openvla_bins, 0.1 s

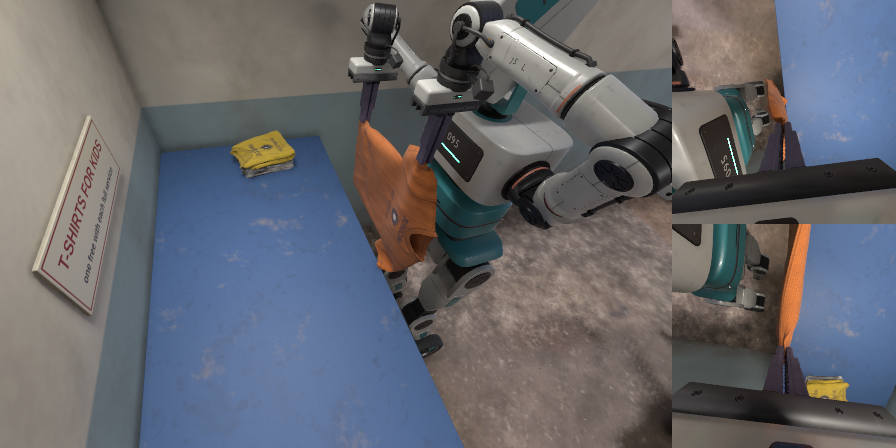R 88 -323 937, -10 66 75, -94 19 -29, 4. L 198 -149 687, -10 65 75, -94 19 -29, 5. Base. Camera 858, 8 -65 -76

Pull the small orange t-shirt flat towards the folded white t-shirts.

121 131 128 127 126 129 0 121 130 128 126 126 130 12 128 128 128
